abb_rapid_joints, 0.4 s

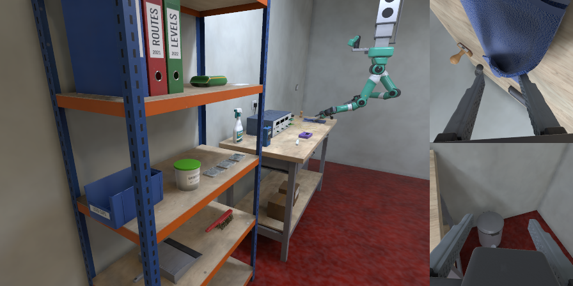R joints 26 -49 139 1 -29 -1, 220 -305 1072, 79 -38 -48, -43 -90 0, 80. L joints 10 9 67 63 -44 -27, 473 131 949, 73 -50 -48, 3 72 -70, 49. Torso joints 452. Base. Camera 52 2845 1457, 50 -81 -30, -85 -53 0
T_ROB_R: MoveAbsJ [26.1,-48.5,138.8,0.8,-29.0,-0.7], vmax, fine, tool0;
T_ROB_R: g_MoveTo 80.0;
T_ROB_L: MoveAbsJ [9.9,9.1,67.1,63.0,-43.6,-27.3], vmax, fine, tool0;
T_ROB_L: g_MoveTo 48.9;
Set_torso [451.6];
Set_base [0.0,0.0,0.0];

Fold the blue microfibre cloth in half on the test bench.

T_ROB_R: MoveAbsJ [26.0,-48.5,138.8,0.6,-29.0,-0.6], vmax, fine, tool0;
T_ROB_L: MoveAbsJ [8.2,0.0,85.8,45.7,-42.5,-17.2], vmax, fine, tool0;
Set_base [0.0,-0.1,0.0];
